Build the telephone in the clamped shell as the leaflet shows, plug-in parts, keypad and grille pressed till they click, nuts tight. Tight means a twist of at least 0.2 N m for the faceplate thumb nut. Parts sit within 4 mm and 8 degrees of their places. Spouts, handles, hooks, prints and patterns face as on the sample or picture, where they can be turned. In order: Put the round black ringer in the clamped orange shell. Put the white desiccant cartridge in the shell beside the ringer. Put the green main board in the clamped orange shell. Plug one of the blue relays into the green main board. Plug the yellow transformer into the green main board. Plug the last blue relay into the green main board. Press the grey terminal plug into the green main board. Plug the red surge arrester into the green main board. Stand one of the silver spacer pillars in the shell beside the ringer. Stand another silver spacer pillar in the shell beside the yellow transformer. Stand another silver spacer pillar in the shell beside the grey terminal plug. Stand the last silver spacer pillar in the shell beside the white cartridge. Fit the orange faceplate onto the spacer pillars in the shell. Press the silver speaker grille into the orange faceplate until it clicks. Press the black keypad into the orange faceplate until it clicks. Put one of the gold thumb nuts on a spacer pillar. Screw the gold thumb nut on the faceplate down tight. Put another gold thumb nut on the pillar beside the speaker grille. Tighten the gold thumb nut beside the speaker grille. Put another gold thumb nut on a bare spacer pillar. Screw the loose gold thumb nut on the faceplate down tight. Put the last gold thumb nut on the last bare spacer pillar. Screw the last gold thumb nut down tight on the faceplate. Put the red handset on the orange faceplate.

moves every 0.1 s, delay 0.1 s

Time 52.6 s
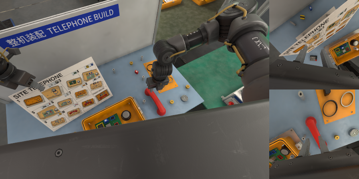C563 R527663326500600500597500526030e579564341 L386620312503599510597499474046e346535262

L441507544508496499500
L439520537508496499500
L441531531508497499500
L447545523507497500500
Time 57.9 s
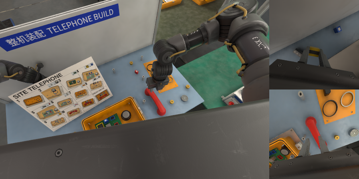C563 R527663326500600500597500526030e579564341 L359681345506596527598499482031e356572278

L473496485e490495486
L472492484e489493485
L473484486
L481466490
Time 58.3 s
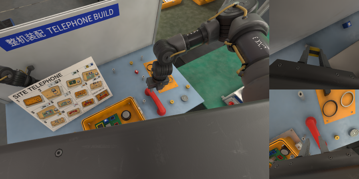C563 R527663326500600500597500526030e579564341 L348679339506596527598499482031e351569273

L492448495
L499434499
L503429501e489459482
L508429502500502500500e492461485
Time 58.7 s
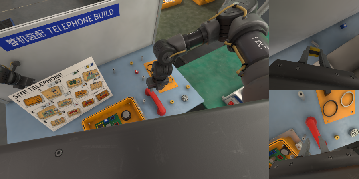C563 R527663326500600500597500526030e579564341 L345662337505596528598500482031e347560267

L515430504500506500500e495463489
L527435507499511500500e499468496
L539440510499517500500e504470505
L551449511499523500500e508473513
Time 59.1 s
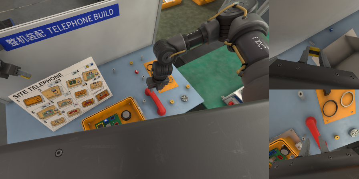C563 R527663326500600500597500526030e579564341 L352633339508596527596500472031e345543263

L560457510499527500500e511475518
L567465508500531500500e513478521
L569473504500533500500e515481523
L570480498500536500500e516484524
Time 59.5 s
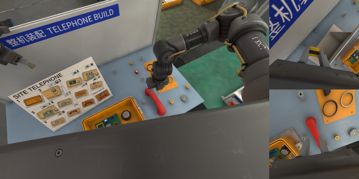C563 R527663326500600500597500526030e579564341 L371619342515596523583500444031e348536268

L571484492499538500500e518486526
L571489485500540500500e518486524
L569493478500541500500
L564497471500541500500
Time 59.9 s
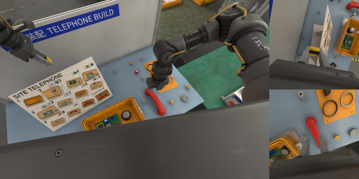C563 R527663326500600500597500526030e579564341 L398612340524596513546500411031e355531277

L559499464499541499500
L554503457499540499500
L550506450499540499500e517494518
L545510445500540500500e517495518
